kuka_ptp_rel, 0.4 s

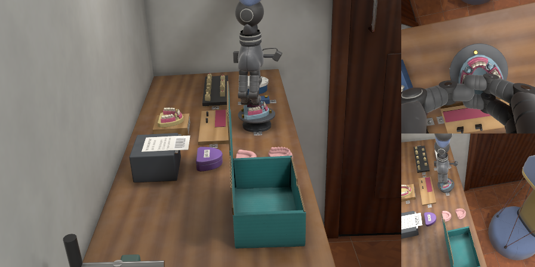R joints 117 54 -125 121 -72 7 90, 635 -343 67, 0 0 -100, 44 90 0, 0, tips 0 -3 152, 15 3 155, -15 3 155. Torso joints 629. Base. Camera 961 954 634, -11 -89 -44, -98 16 -8

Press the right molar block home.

PTP_REL {A1 1.57, A2 0.24, A3 1.05, A4 0.55, A5 -1.63, A6 1.59, A7 0.38}
